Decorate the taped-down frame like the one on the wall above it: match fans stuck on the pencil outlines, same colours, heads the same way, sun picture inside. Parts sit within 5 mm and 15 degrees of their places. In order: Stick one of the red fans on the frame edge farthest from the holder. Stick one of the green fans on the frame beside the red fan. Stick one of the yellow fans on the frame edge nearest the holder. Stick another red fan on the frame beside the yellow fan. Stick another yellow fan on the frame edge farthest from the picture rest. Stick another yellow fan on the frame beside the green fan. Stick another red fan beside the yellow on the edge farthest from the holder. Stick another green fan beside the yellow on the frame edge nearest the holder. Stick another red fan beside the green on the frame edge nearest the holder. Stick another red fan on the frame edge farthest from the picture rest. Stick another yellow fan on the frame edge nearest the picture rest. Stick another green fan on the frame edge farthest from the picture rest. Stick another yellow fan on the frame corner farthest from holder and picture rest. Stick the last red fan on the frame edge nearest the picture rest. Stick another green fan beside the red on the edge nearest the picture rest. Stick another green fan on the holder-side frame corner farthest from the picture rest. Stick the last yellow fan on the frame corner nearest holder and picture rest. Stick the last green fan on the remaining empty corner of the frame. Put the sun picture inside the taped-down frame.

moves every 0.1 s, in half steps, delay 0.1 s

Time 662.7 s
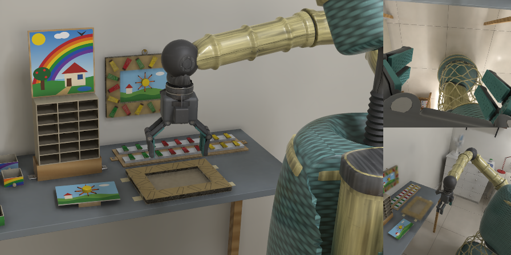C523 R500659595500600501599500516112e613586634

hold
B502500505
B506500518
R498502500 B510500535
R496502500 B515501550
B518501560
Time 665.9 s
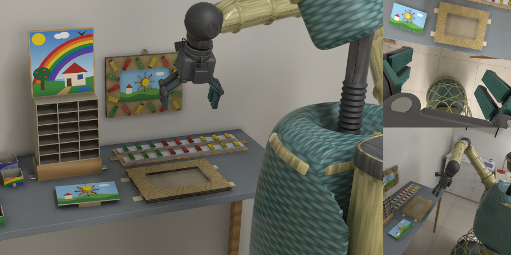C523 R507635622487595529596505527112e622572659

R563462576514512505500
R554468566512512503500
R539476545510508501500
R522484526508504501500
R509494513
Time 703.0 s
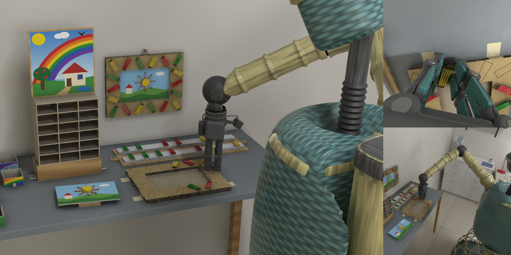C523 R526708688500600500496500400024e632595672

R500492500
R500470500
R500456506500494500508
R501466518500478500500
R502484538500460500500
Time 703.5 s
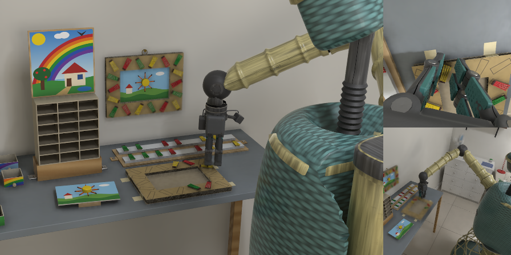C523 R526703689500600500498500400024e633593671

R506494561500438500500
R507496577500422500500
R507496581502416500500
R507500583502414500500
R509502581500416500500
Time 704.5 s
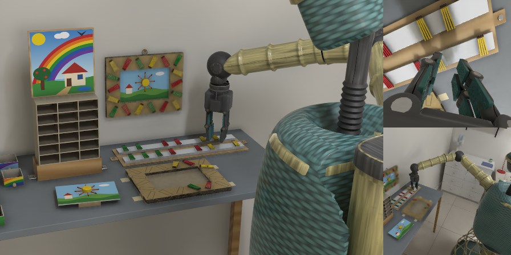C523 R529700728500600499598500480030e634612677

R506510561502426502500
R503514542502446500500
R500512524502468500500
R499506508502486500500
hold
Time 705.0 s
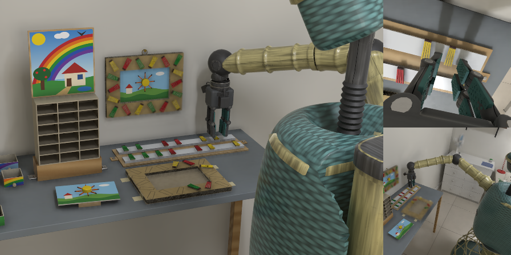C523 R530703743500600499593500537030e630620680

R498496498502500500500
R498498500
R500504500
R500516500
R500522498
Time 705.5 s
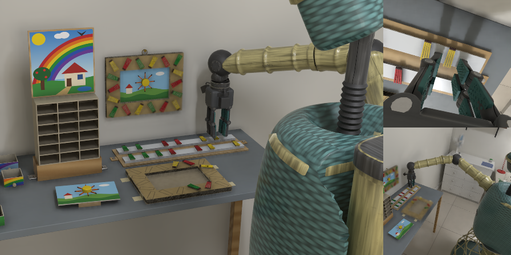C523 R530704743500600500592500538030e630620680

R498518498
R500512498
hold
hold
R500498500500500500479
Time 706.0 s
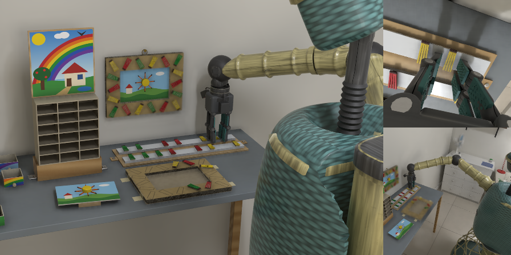C523 R530708743500600500592500538030e630622680

hold
hold
hold
hold
R498500500500500500495
hold
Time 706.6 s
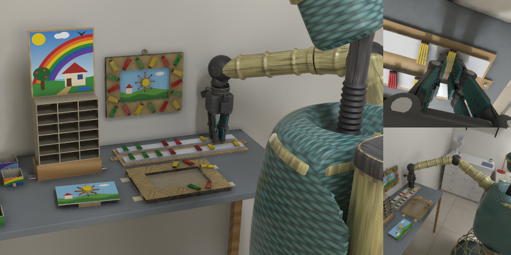C523 R530708743500600500592500538014e630622680

hold
R500500498
R500498498
R500484498
R500464498
R495464484500502500500
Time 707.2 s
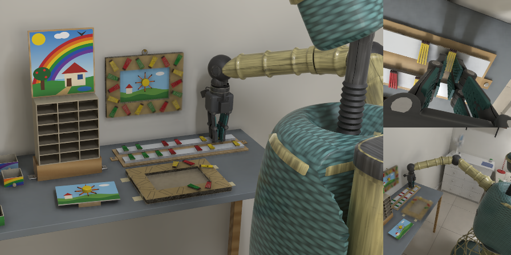C523 R530707743500600500592500538014e630622680

R486476463500506500500
R476488430500510500500
R470492402500514500500
R465494386500518498500
R464496379498518498500
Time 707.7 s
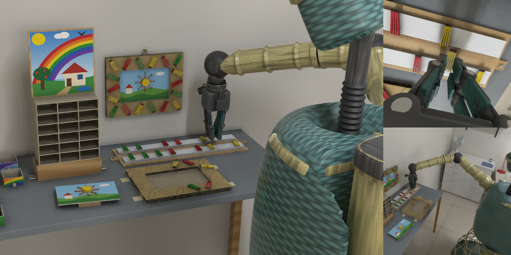C523 R526701729500600501595500531014e633615678

R462498379498518500500
R462500377498518500500
R464498377498518500500
R462498379498518500500
R462500379498518500500
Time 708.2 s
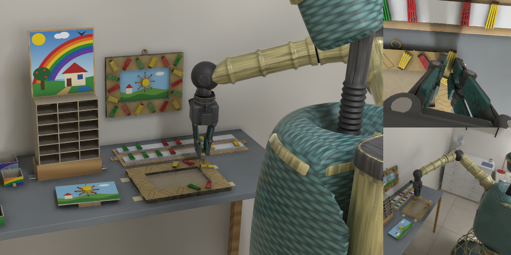C523 R516700696500600501599500514014e630608676

R462500381498518500500
R462500379498518500500
R462500379498518500500e449466487
R465502391498516500500e447472487
R470508404498516500500
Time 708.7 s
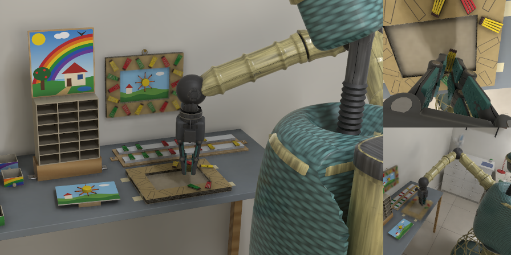C523 R507701663500600501600500497014e619600673

R478514430500512500500
R487516457500508500500
R491518477
R499522492498502502500
R500522500
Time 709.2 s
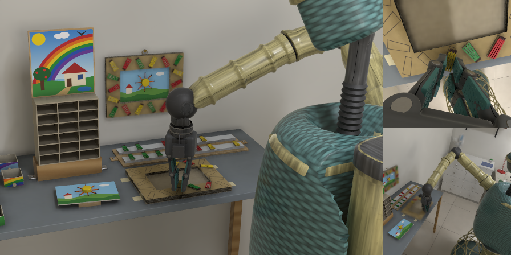C523 R502704646501600501599500487014e608597672

R500520500500500500500
R500514500
hold
hold
R500500500
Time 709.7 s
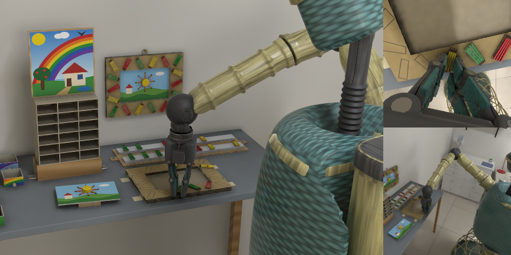C523 R502708646500600500599500487014e608599672

hold
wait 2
R500500500500500500510
R500502500500500500508
hold
hold
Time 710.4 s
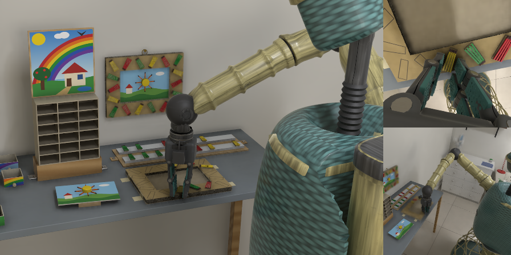C523 R502708646500600500599500487022e608599672

R498494498
R498474498
R500458504500500500508
R501464522500496500500
R499480546500492500500
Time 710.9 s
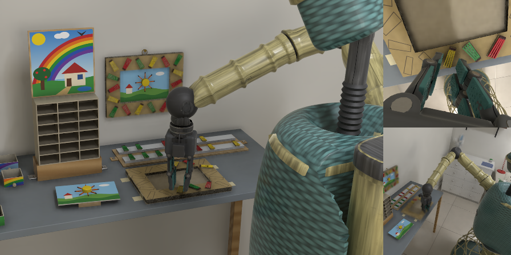C523 R502702647500600500599500488030e609597672

R497492580500486500500
R497494604500482500500
R499498614500480500500
R498500620500480500500
R498500620502480500500
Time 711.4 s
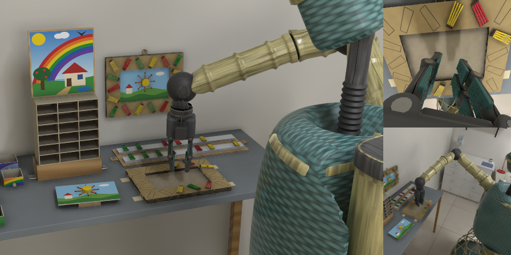C523 R501700669500600500600500501030e614602674

R496502620502478500500
R496500618502478500500
R496502620502480500500
R496500620502480502500
R496502616502480502500
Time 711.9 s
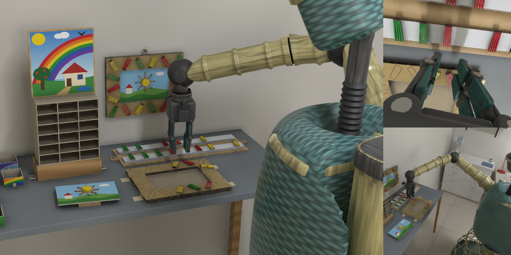C523 R500700705500600499597500523030e613611677

R497506606502480500500
R496510588504482500500
R496514562504488500500
R498512536502492500500
R499508514
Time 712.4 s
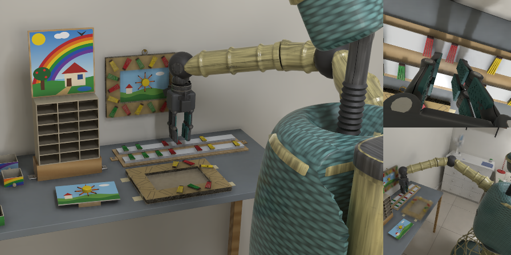C523 R499703729500600499593500537030e606620678

hold
hold
hold
R498510500
R500522500
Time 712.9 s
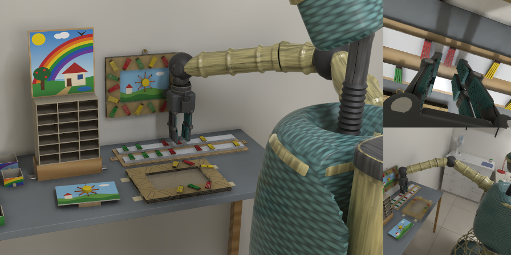C523 R499703730500600500592500538030e606621678

R500522500
R500514500
R498506498
hold
R500500498502500500479
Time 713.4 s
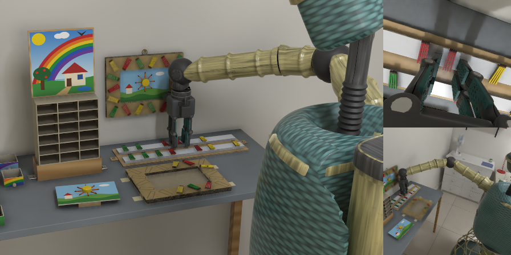C523 R499708730500600500592500538030e605623679

hold
hold
hold
hold
R500500500500500500495
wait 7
R498480500
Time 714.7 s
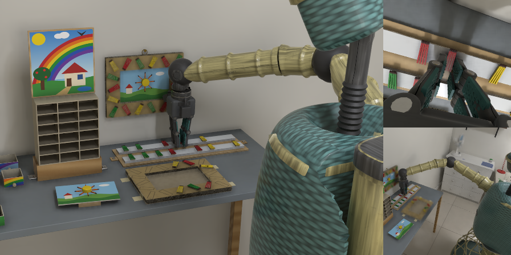C523 R499708730500600501592500538014e605623679

R498462496500502500500
R497464480500518500500
R495480460500538500500e504466494
R490490437498558500500e503450488
R489492417498574500500
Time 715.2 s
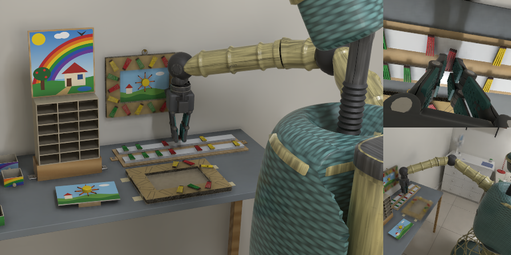C523 R498702724500600501598500519014e607618678

R488494409500580498500
R488496409498580498500
R488498411498580500500
R488500409498580500500
R486498407498582500500
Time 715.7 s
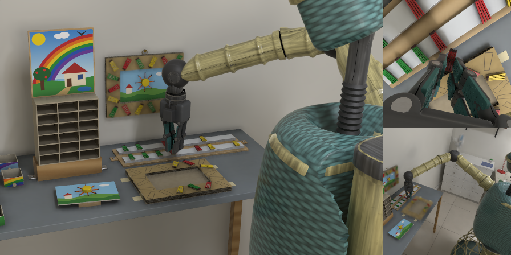C523 R496701700500600501585500447014e607604674

R486498405500584500500e478444474
R488498407500582500500e472442470
R488498407498584500500e468446468
R488498407498584500500
R486500405498586500500
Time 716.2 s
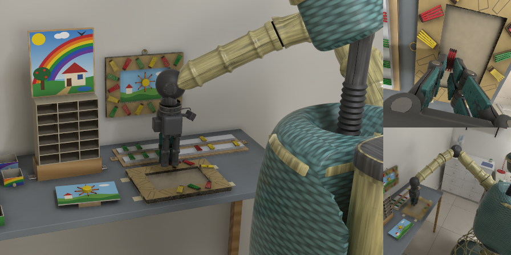C523 R492701674500600501521501402014e600589667

R486502405498588500500
R486506407498590498500
R489510425500578500500e447450450
R493516449500556500500e458464461
R498518474498530500500
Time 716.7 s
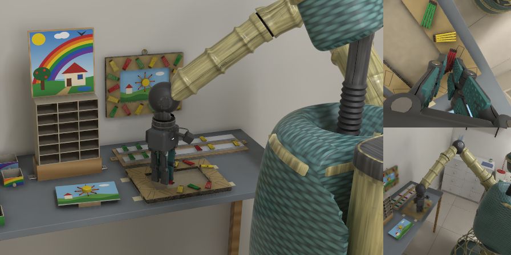C523 R489703650500600501447501415014e587574654

R501520492498512500500
R500522500
R498520500
R498514500
R500506500
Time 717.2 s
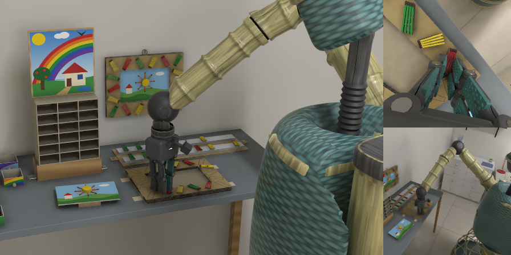C523 R489708648500600500439500421014e583574652

hold
hold
R500500500
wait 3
R500500500500500500510
R500502500500500500508
hold
hold
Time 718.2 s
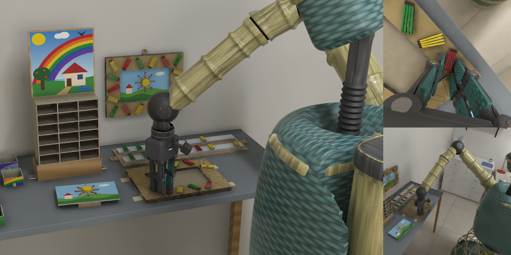C523 R489708648500600500439500421024e582574652

R500490500
R500470500
R500458506500502500508
R495468522500506500500
R485484543500510500500
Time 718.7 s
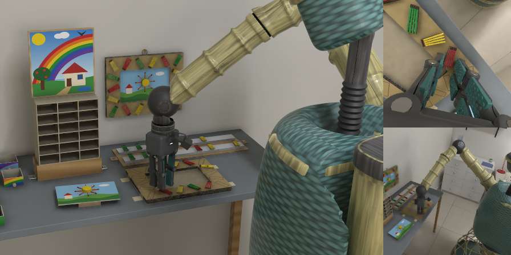C523 R489703649500600500439500421025e585572652

R477492573500518500500
R474494593500522500500
R471496600500524500500e483532515
R471502602500524500500
R469500602502524500500
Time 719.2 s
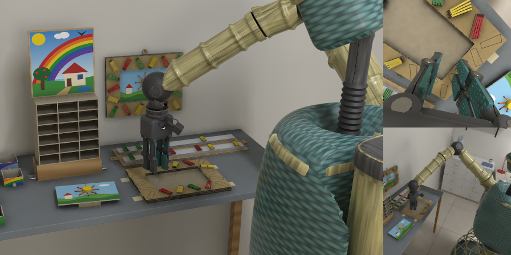C523 R484700666500600499428500431030e584578655

R471502602502524500500
R471502602502524500500
R472502598502524500500
R472506588502524500500e463546508
R477512571502520500500e466540504
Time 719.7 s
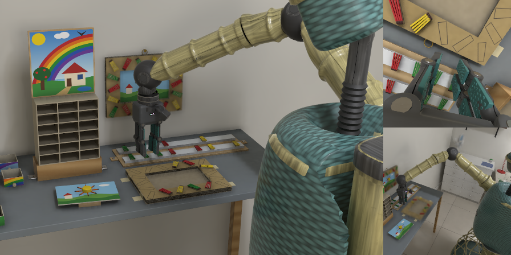C523 R476700695500600499414500449030e577591660

R485514547502514500500e476530502
R492512528502508502500
hold
R498500502502500500500
hold
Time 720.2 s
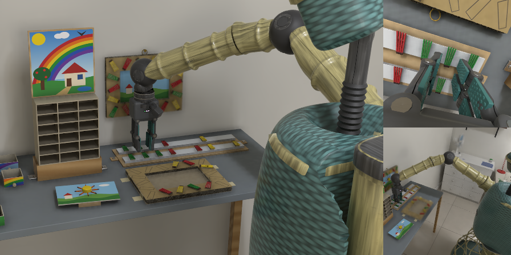C523 R472704709500600499408500462030e572599661

hold
R500512500
R500524500
R500524500
R500514500
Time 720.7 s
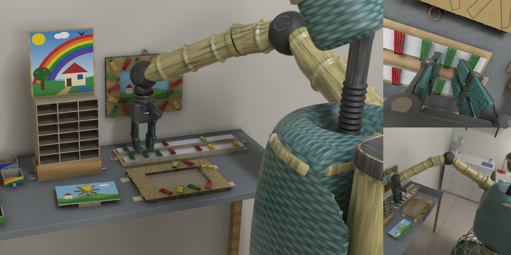C523 R471706709500600500408500461030e571600662

R500506498
hold
hold
R500498500500500500479
hold
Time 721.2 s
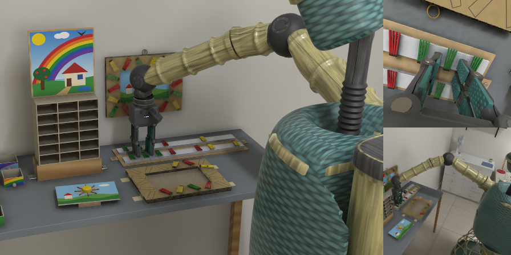C523 R471708709500600500408500461030e570601662

hold
hold
hold
hold
R500500500500500500495
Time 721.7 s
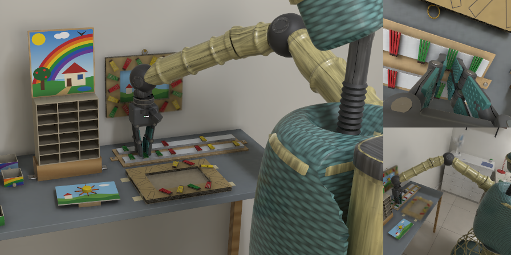C523 R471708709500600500408500461013e571601662

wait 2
R500480498
R505462490500496500500
R529468452500468500500
R554490413500440500500e566442502
R560504406500432500500e566450502
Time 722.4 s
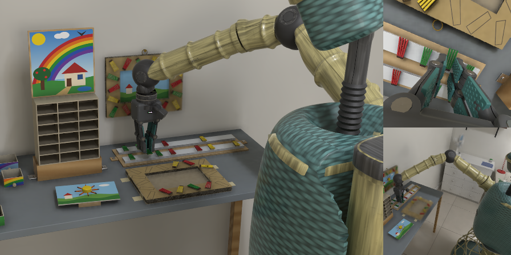C523 R475703702500600500415500447013e575596662

R549510419498440500500
R527518452498464498500
R509522485
R500522498
R500520500
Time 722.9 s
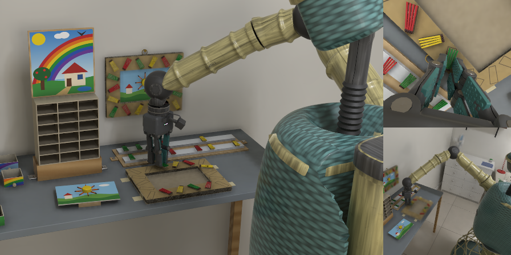C523 R484706688500600500439500420013e586589662

R500512500
hold
hold
R500500500
hold
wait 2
